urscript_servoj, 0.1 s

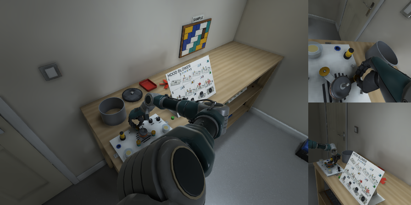R joints -50 50 41 77 98 -46 -52, 225 -615 935, -4 5 -100, 100 -5 -5, 8, tips 10 38 122, 23 60 124, 6 62 125, -10 41 62, -22 40 56. Torso joints 901. Base. Head -83 43. Camera 59 -88 1628, 9 -73 -68, -99 -12 0
servoj([-0.8748, 0.8654, 0.7071, 1.3468, 1.7165, -0.7961, -0.8992])
rq_move(234)
set_thumb([0.010, 0.038, 0.122])
set_index([0.023, 0.060, 0.124])
set_middle([0.006, 0.062, 0.125])
set_ring([-0.010, 0.041, 0.062])
set_little([-0.022, 0.040, 0.056])
set_torso([0.901])
set_base([0.000, 0.000, 0.0000])
set_head([-1.4487, 0.7471])

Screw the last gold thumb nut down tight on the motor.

servoj([-0.8637, 0.8621, 0.6913, 1.3369, 1.7164, -0.7960, -0.9040])
rq_move(255)
set_thumb([0.016, 0.042, 0.120])
set_index([0.023, 0.059, 0.123])
set_middle([0.006, 0.058, 0.122])
set_ring([-0.010, 0.041, 0.061])
set_little([-0.021, 0.040, 0.055])
set_base([0.000, 0.000, -0.0002])
set_head([-1.4475, 0.7469])
